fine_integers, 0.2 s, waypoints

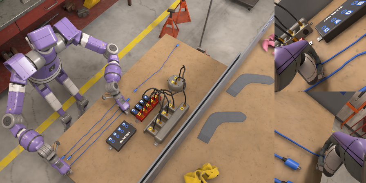R 598 -414 3, 0 0 -100, 100 0 0, 0, tips 17 37 106, 19 53 107, 7 44 63, -10 42 56. L 596 115 -3, 0 0 -100, -100 5 0, 0, tips 18 -38 105, 19 -57 107, 6 -43 69, -10 -41 60. Base. Camera 1274 -490 1639, -36 41 -84, 77 64 -3
59780,-41381,292,22239,22183,-40,0,1676,3729,10577,1914,5272,10721,664,4443,6294,-1007,4212,5631,59578,11480,-261,21591,-22796,-46,0,1795,-3788,10525,1866,-5671,10666,631,-4315,6934,-992,-4124,6019,0,0,0

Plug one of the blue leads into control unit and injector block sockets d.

59786,-41373,288,22238,22192,-32,0,1846,4688,10030,2082,4361,10161,661,4445,6285,-1003,4169,5656,59577,11494,-284,21587,-22794,-45,1237,1787,-2698,10748,1790,-6521,10736,625,-4363,7255,-992,-4026,6557,5,8,0
